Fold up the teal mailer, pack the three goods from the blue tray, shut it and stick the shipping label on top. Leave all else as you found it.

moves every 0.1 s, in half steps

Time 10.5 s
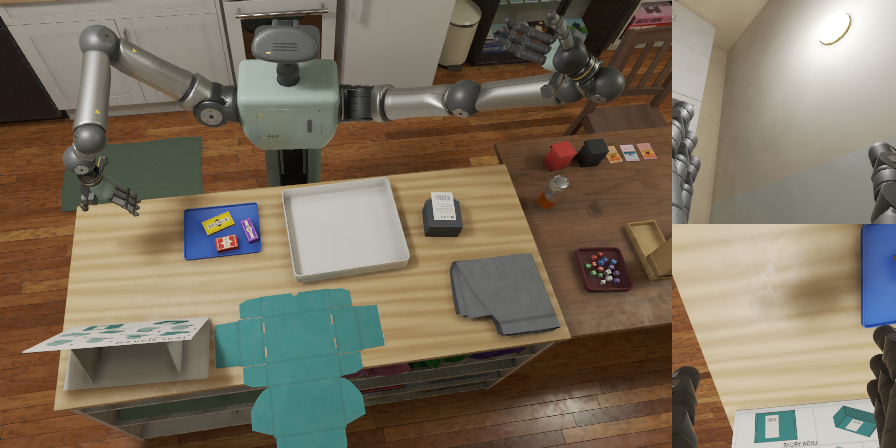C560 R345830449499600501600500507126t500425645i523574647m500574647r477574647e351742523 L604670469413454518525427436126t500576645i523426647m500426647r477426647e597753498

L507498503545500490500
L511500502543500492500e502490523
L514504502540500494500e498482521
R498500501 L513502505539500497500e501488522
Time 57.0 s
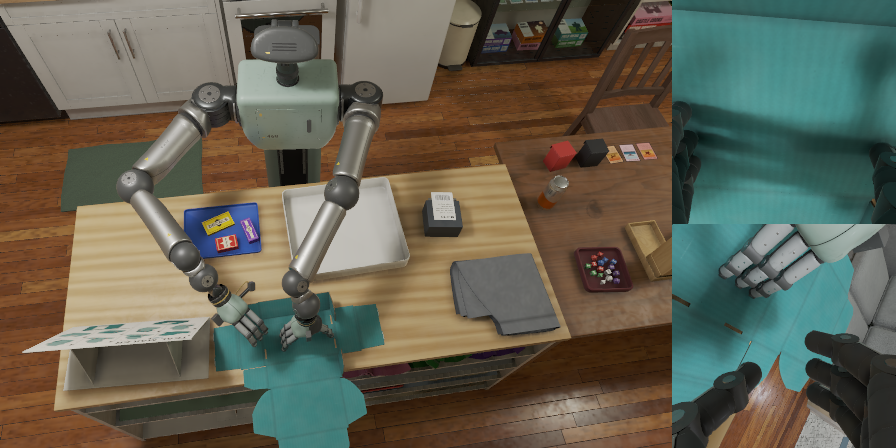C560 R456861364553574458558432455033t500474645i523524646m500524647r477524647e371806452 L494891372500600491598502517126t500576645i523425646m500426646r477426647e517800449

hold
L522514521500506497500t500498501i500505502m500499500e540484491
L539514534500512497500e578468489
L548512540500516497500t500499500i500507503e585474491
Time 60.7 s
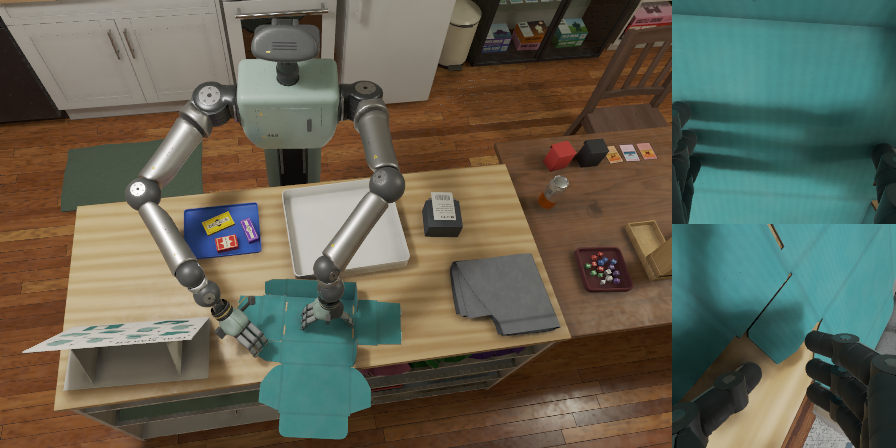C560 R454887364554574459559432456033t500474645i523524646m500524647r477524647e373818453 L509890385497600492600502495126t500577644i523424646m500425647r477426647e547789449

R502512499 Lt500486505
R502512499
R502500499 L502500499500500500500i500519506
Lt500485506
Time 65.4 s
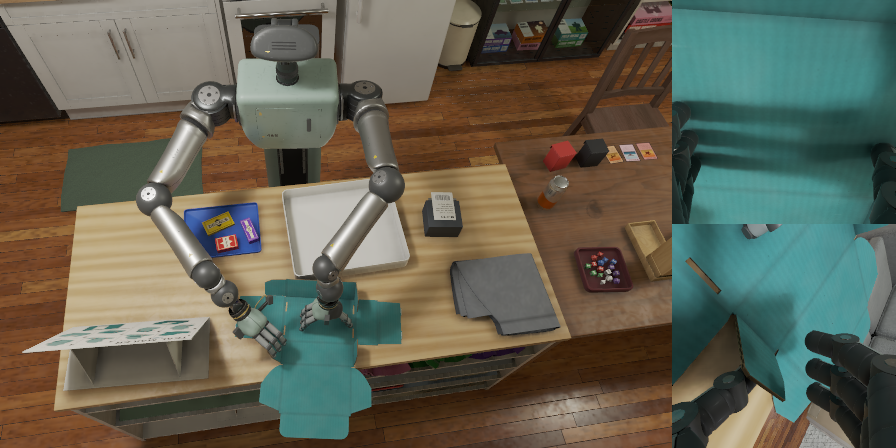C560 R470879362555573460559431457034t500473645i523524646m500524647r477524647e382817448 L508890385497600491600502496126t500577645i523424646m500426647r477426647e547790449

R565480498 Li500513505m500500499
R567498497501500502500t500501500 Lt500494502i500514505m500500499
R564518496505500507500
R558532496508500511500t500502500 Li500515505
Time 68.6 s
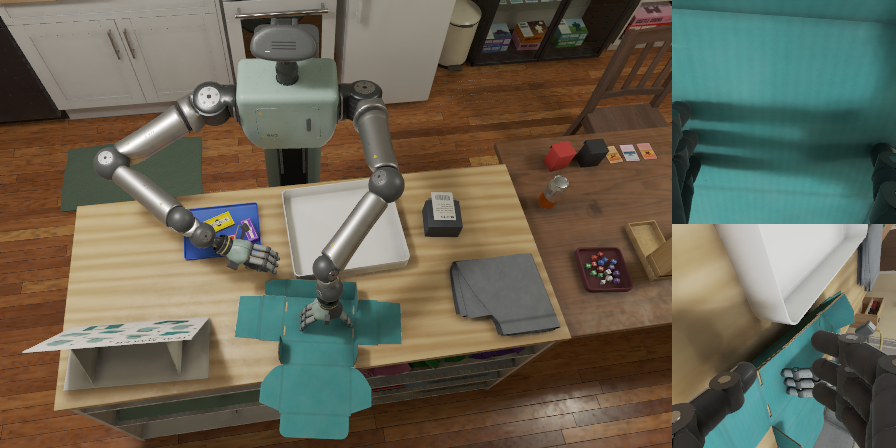C560 R463870424581556486556417491042t500470645i523529646m500529647r477529647e346815477 L508890385497600491600502496126t500577645i523424646m500426646r477426647e547790449

R536572506498504480500 Li500528508
R519566464499502488500
R494532440 Lm500500501
R488502428499494498500 Lt500485504i500529507
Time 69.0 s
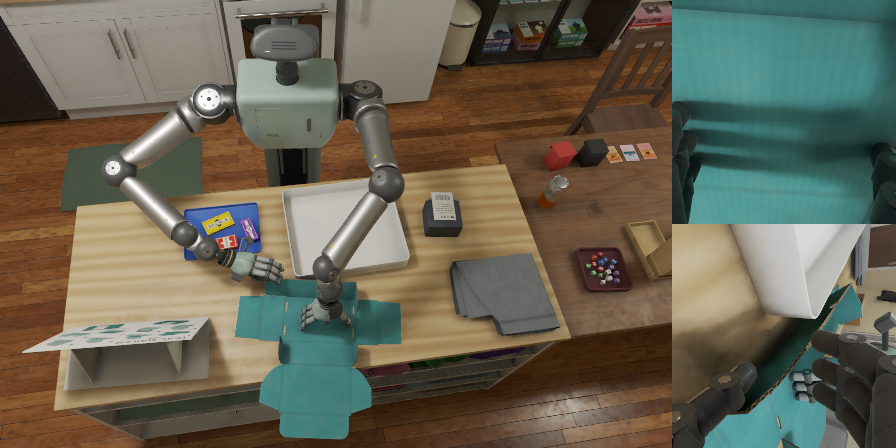C560 R465880415585550485549413491042t500470645i523529646m500529647r477529647e349823476 L508890385497600491600502496126t500577645i523424646m500426647r477426647e547790449

R498494425500490500500 Li500530507
R517494427501488502500
R536496433500484500500 Li500531507
R553500447500478500500e573494433 Lt500484506m500500499
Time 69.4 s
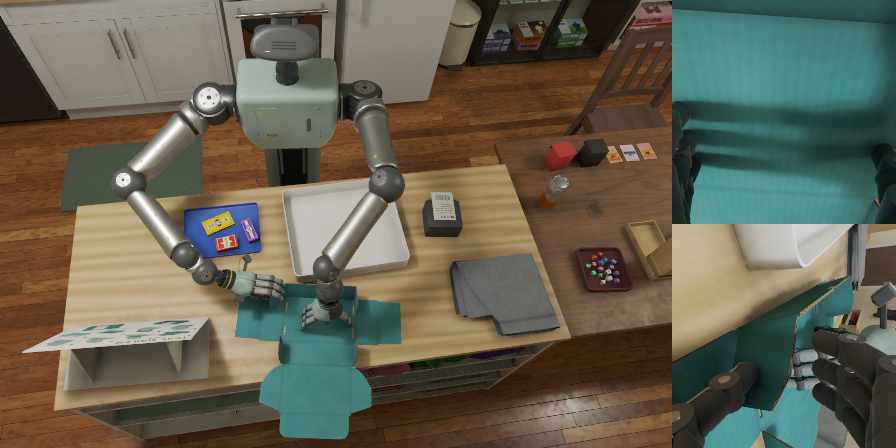C560 R469879401587549495549413497042t500470645i523529646m500529647r477529647e359823465 L508890385497600491600503496126t500577644i523424646m500426647r477426647e547790449

R566506465500472500500t500499500e586486427 Li500531507
R570510485500468503500 Lt500483506i500532507
R566512507500464503500
R558514523499468506500 Lt500482506
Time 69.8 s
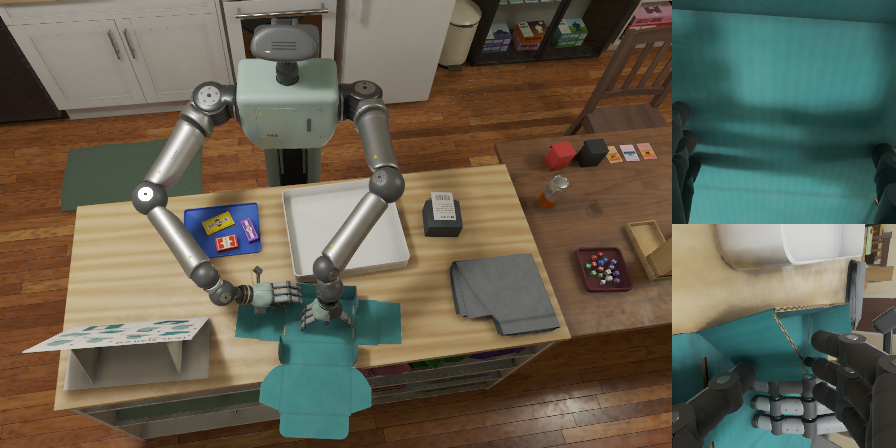C560 R483881400585550516549414510043t500469645i523529646m500529647r477529647e378820451 L508890385497600491600503496126t500577644i523424646m500426646r477426647e547790449

R550518533499480508500 Li500532507
R535518529499492508500 Lt500482507i500533507
Lt500481507
R494494492502504499500
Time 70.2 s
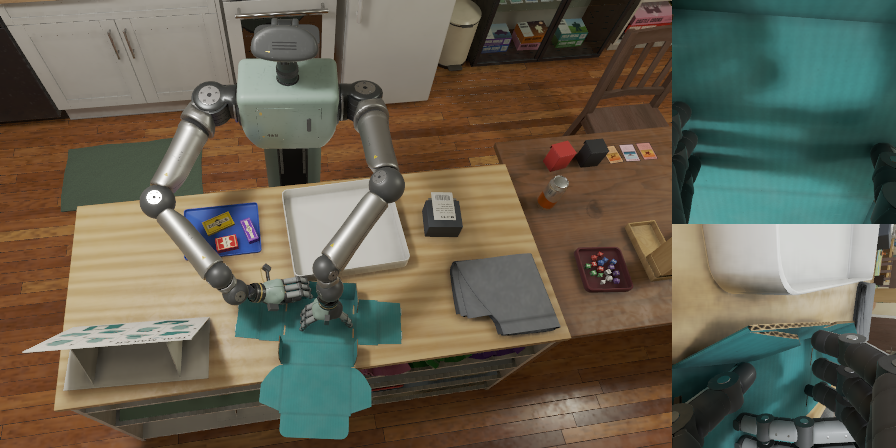C560 R489883405582554521552416514043t500469645i523529646m500529647r477529647e384819448 L508890385497600491600502496126t500577644i523424646m500426646r477426647e547790449

R474474470503510493500 Li500534508
R457464464501518492500
R451464476501524494500 Lt500481507i500535508
R450468489500528497500
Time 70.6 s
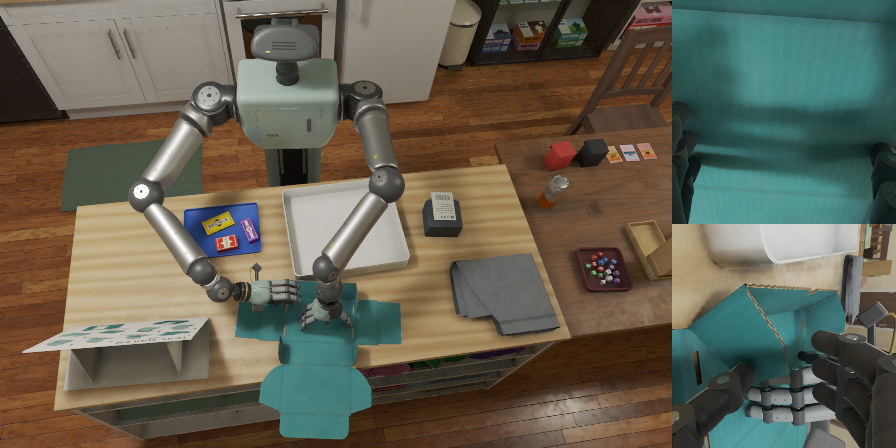C560 R479876399586550509550413505043t500469645i523529646m500529647r477529647e375819452 L508890385498600491600502496126t500576645i523424646m500426646r477426647e547790449

R452472495500528500500 Lt500481506i500536508
R467476477496522515500t500504500i500497500m500496500r500496500
R489484449491516543500t500503500i500499500m500498500r500498500 Lt500481506i500537508
R505486428488510563500t500511497i500495499m500494499r500494499 L507542507500500497500
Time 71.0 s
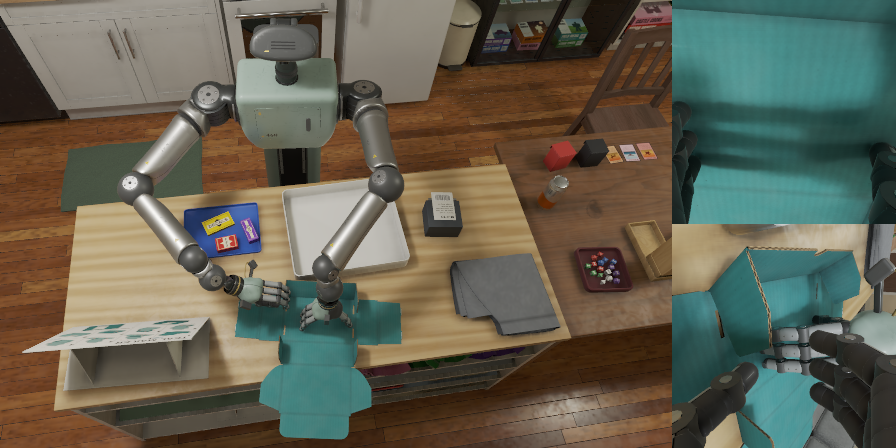C560 R473871391575566493567425501038t500472645i523527646m500527647r477527647e369814455 L508890385497600491600502496126t500576645i523424646m500426646r477426647e548790449

R510488421488510570500t500502500i500498500m500498500r500498500e609398432 Lt500480506
R506490422487510571500t500504499i500498500m500497499r500497499 Li500538508
R505490421485510572500t500510498i500495500m500494499r500494499
R505492428487508568500t500499500i500499500m500500501r500500501 Lt500480505
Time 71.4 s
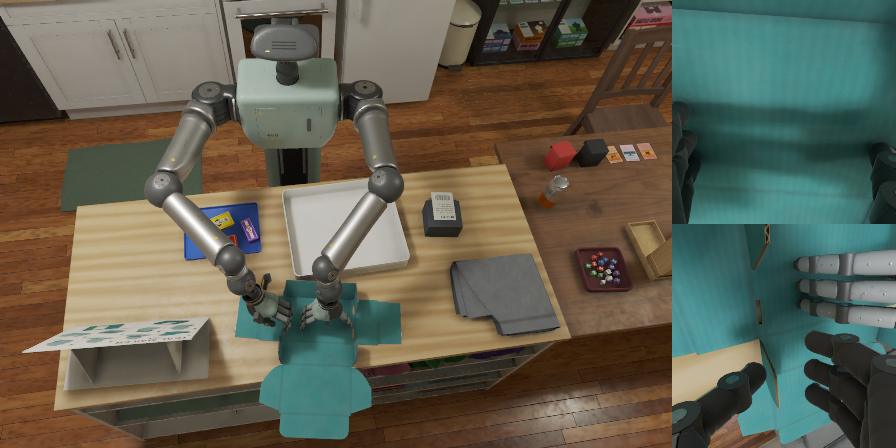C560 R472870374532593481595468501025t500479643i523523646m500522646r477522646e396794442 L508890385498600491600502496126t500576645i523424646m500426646r477426647e547790449

R506494437488508560500t500497502m500501501r500502501 Lt500481505i500539508
R505496445491508553500t500494502
R505496462492506537500r500501500e636488512 Li500540508
R506496484m500501500 Lt500480506
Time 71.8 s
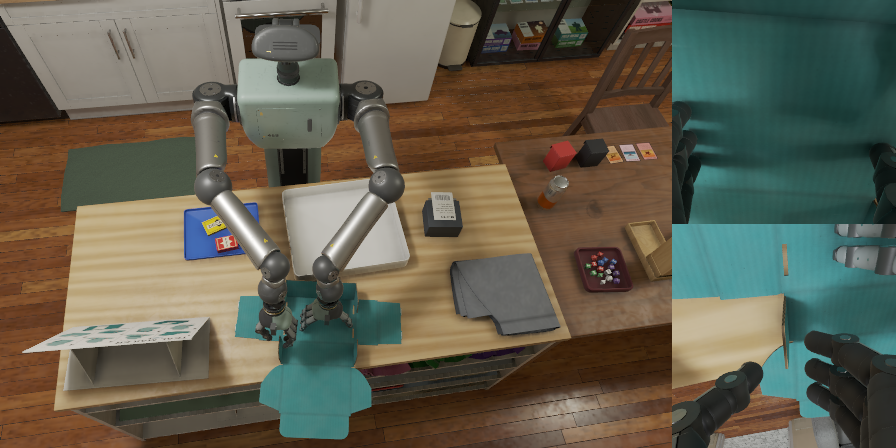C560 R473868364500597475600499498032t500474645i523524646m500524647r477524647e430787441 L508890385498600491600502496126t500576644i523424646m500426646r477426647e547790449

R499498496498500504500t500499500 Li500540507
Li500541507
hold
Li500541507
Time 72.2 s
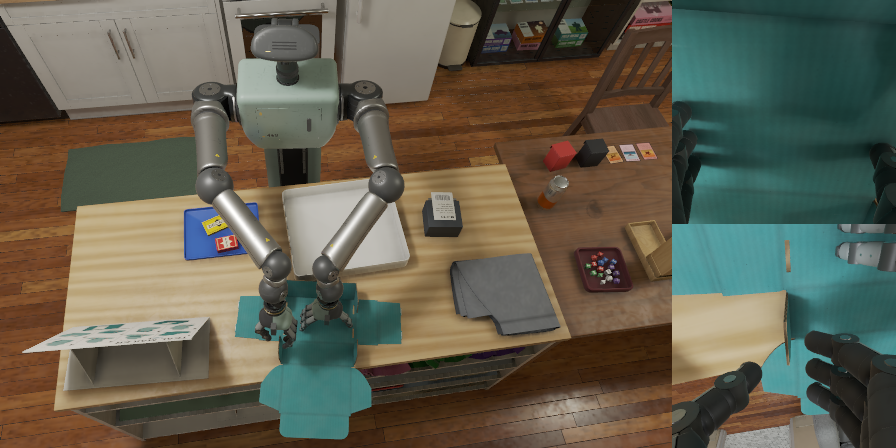C560 R472868364500597474600500498033t500474645i523524646m500524647r477524647e431787442 L508890385497600491600502496126t500576644i523424646m500426646r477426647e547790449

R502504499 Li500542507
Lt500479507
R500504500
Li500543507
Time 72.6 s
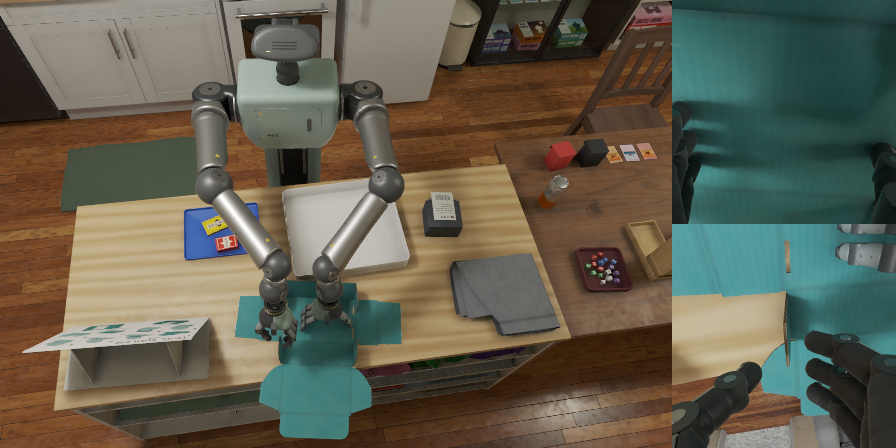C560 R472868364500597474600500498033t500474645i523524646m500524647r477524647e431787442 L508890385497600491600502496126t500576645i523425646m500426646r477426647e547790449

hold
hold
R502526496t500502500i500499501m500498500r500498500 Li500543507
R504550495t500503499i500499500 Lt500478507
R505560494t500507498i500498499m500496499r500496499 Li500544507
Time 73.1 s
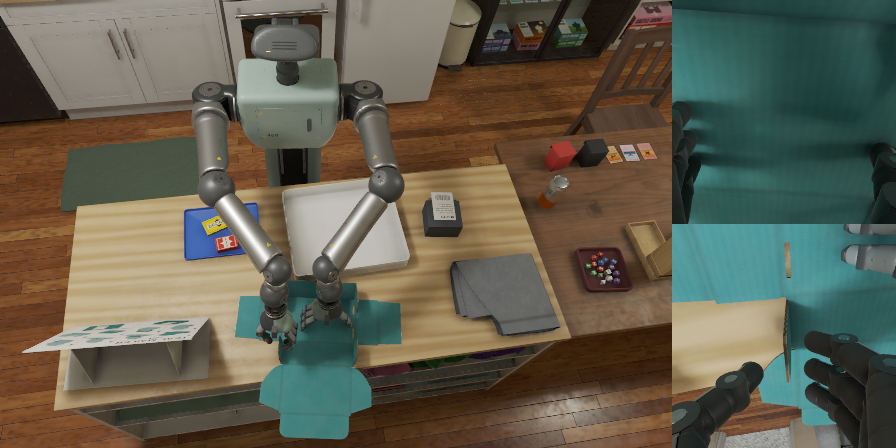C560 R473875364500597474600500498030t500476645i523524646m500523647r477523647e432790441 L508890385497600491600502496126t500576645i523425646m500426646r477426647e547790449

R504556495t500501500i500499500m500499500r500499500
R503534498
hold
Li500545507
Rt500501500i500498500m500498500r500498500
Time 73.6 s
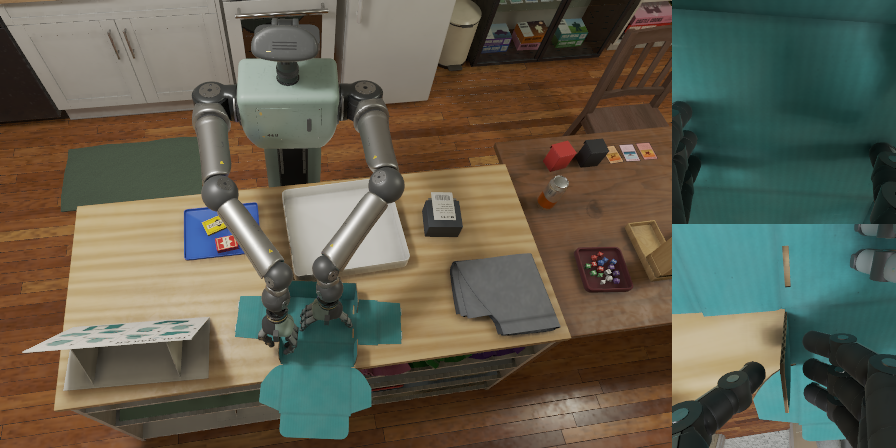C560 R473881363500597474600500498028t500476645i523523647m500522647r477522647e433795441 L508890385497600491600502496126t500576645i523425646m500426646r477426647e547790449

Rt500505500i500495500m500495500r500495500
Ri500495500m500495500r500495500 Lt500477507i500546507
Rt500505500i500495500m500495500r500495500
Rt500505500i500495500m500495500r500495500
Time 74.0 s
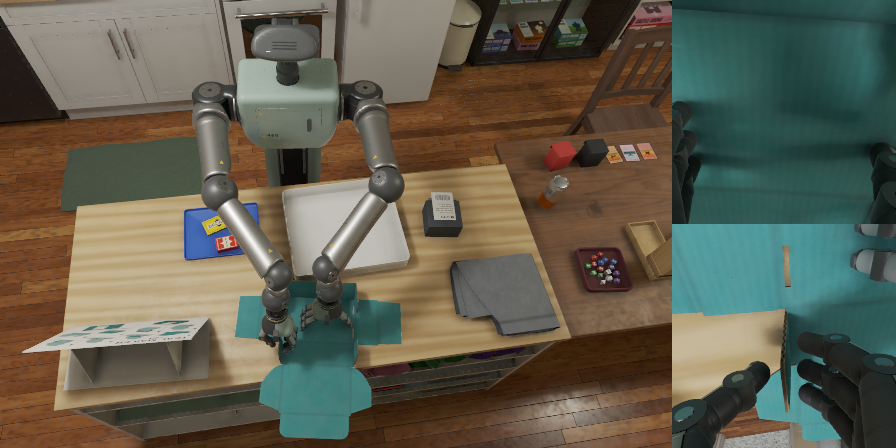C560 R473881363500597474600500498019t500481645i523518647m500517647r477517647e433795441 L508890385497600491600502496126t500576645i523425646m500426646r477426647e547790449

Rt500505500i500495500m500495500r500495500
Rt500505500i500495500m500495500r500495500
Rt500505500i500495500m500495500r500494500 Li500547507
Rt500505500i500495500m500494500r500494500
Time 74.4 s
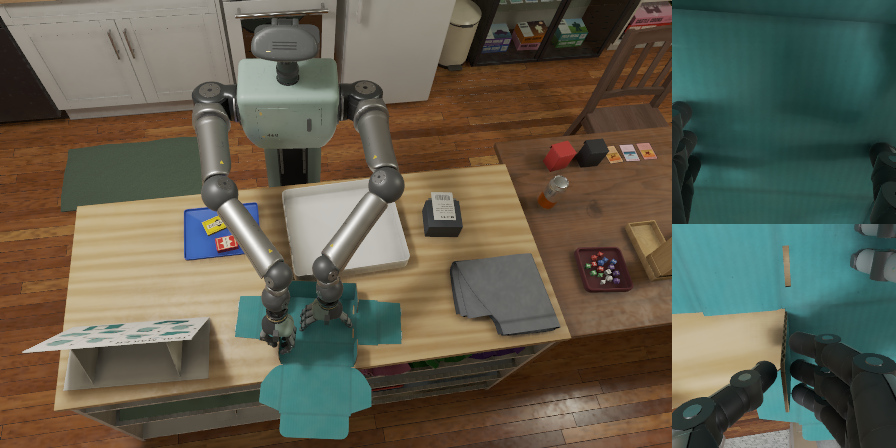C560 R473881363500597474600500498008t500486645i523512647m500512647r477511647e433795441 L508890385497600491600502496126t500576645i523425646m500426646r477426647e547790449

Rt500505500i500495500m500494500r500494500
Rt500505500i500495500m500494500r500495500
Rt500501500i500495500m500498500 Lt500476507
Rt500506497i500497498m500497498r500497498 Lt500476506
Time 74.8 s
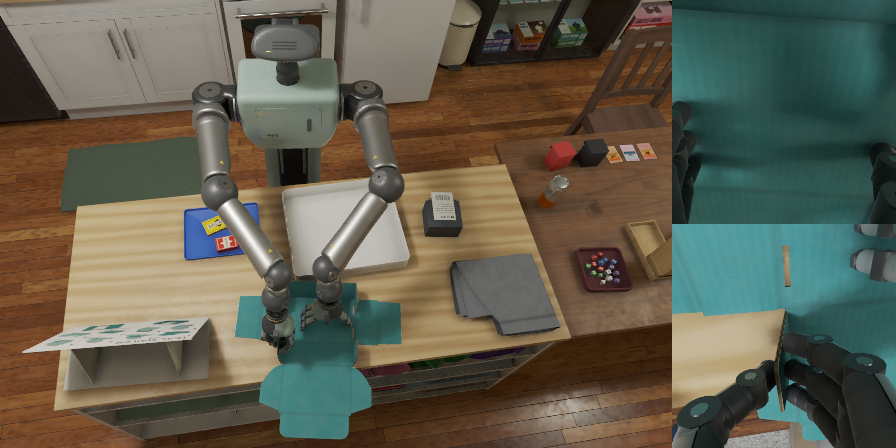C560 R473881363500597474600500498001t500489646i523508647m500507648r477507647e433795441 L508890385497600491600502496126t500576645i523425646m500426646r477426647e547790449

Rt500512494i500495497m500494497r500494497
Rt500517491i500493496m500491496r500492496
hold
R500502500t500516492i500492497m500491496r500491496
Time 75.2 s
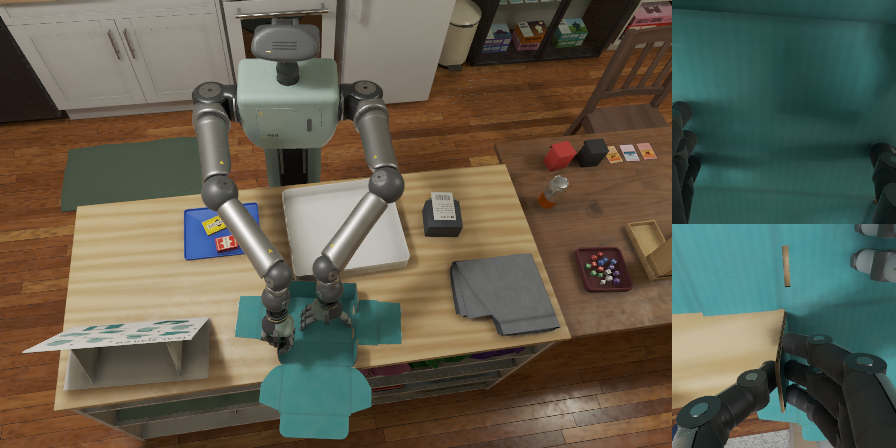C560 R473881363500597474600500498000t500491644i523507646m500507647r477506647e433795441 L508890385497600491600502496126t500576644i523425646m500426646r477426647e547790449

R502498513490500503500
R504492527477500502500
R504492537482500498500 Lt500476507
R505494541494500499500
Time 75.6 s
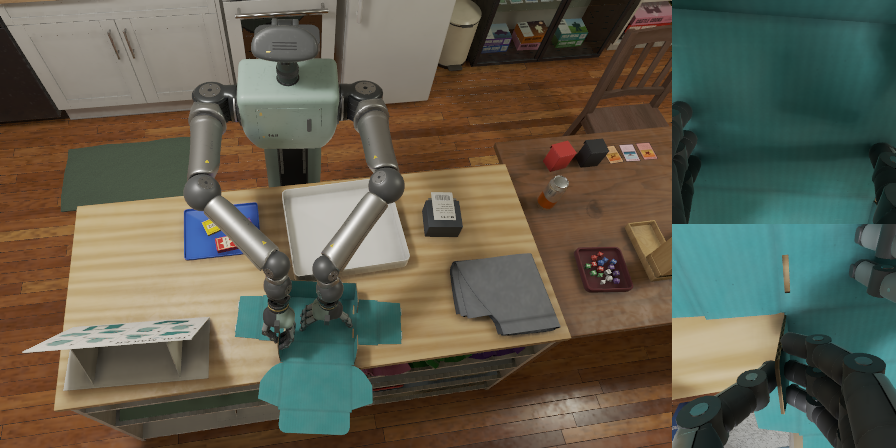C560 R473879367500593463600500498000t500490644i523507646m500506647r477506646e421792440 L508890385497600492600502496126t500576645i523425646m500426646r477426647e547790449

R506498543
R504504544
R502512545 Lt500475507
R501518543
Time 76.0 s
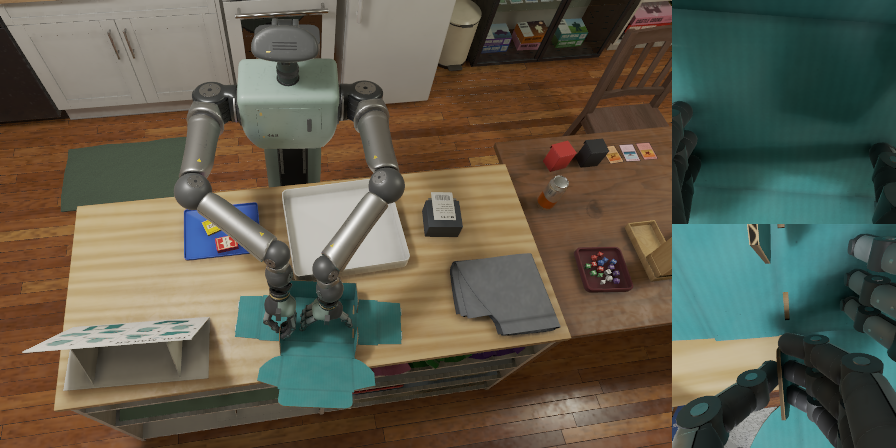C560 R474879375500592462600500498000t500490645i523505646m500506647r477506646e415791440 L508890385497600491600502496126t500576645i523425646m500426646r477426647e547790449

R502524538503500500500i500496498
R502530533
R501534529
R499538526
